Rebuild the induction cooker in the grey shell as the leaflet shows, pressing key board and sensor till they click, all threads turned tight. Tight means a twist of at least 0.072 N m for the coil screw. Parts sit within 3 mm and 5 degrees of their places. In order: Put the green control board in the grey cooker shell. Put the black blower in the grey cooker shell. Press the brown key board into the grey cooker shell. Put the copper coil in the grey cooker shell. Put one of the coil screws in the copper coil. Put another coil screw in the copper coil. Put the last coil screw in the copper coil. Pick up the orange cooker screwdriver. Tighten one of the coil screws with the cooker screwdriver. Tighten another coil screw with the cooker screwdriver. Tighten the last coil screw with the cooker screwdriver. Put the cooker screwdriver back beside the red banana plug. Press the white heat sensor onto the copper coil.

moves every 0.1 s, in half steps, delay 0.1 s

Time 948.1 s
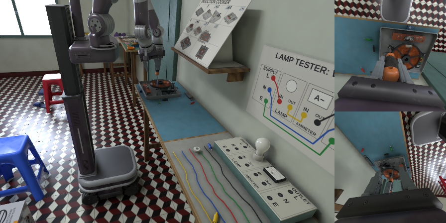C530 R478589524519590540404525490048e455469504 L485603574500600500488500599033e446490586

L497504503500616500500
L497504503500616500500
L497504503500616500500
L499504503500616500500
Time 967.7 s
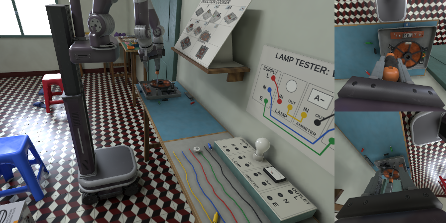C530 R478589524519590540404524490048e455469504 L485602574500600500482500598033e445489586

L498498501500386500500
L500498500499386498500
L500498500501386497500
L498498501500386500500
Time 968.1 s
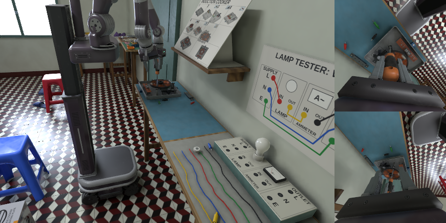C530 R478589524519590540404524490048e455469504 L485602574500600500413500549033e445489586

L498498501500394500500
L499506503500434500500
L499514503499486498500
L496510501499544498500
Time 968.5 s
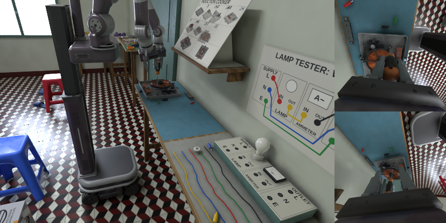C530 R478589524519590540404524490048e455469504 L485603574500600500402500480033e446490586

L496504499500592500500
L496504501500612500500
L494504502500616500500
L494504502500616500500
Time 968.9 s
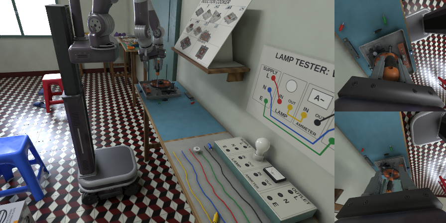C530 R478589524519590540404525490048e455469504 L485604574500600500406500535033e446490586

L495504504500616500500
L497504503498616501500
L497504503500616500500
L496504501500616500500
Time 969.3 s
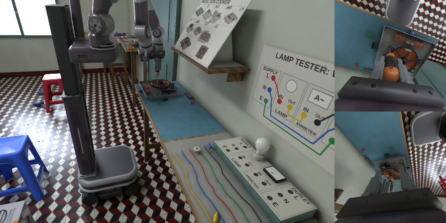C530 R478589524519590540404525490048e455469504 L485604574500600500467500594033e446490586

L497504503500618500500
L497504503500618500500
L497504503500616500500
L497504503499616498500
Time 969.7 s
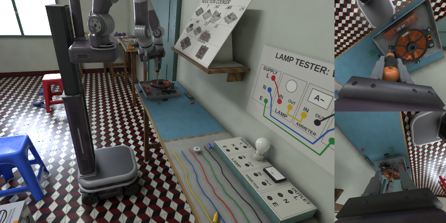C530 R478589524519590540404525490048e455469504 L485604575500600500552500585033e446490586

L497504503499616498500
L499504503500616500500
L499504503500618500500
L498504501500616500500
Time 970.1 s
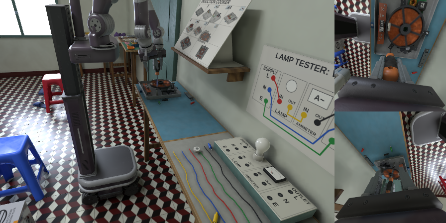C530 R478589524519590540404525490048e455469504 L485604575500600500599500515033e446490586

L498504501499616498500
L498504501499616498500
L498504501499616498500
L498504501500616500500
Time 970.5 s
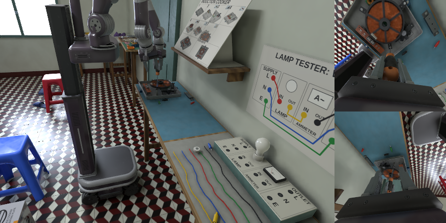C530 R478589524519590540404525490048e455469504 L485604575500600500575500433033e446490586

L498504501500610500500
L496504501500568500500
L496504501499526498500
hold
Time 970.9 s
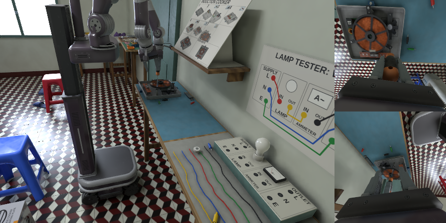C530 R478589524519590540404525490048e455469504 L486604575500600500513500401033e446491586

hold
L499494503
L499488503500494500500
L498486501500452500500
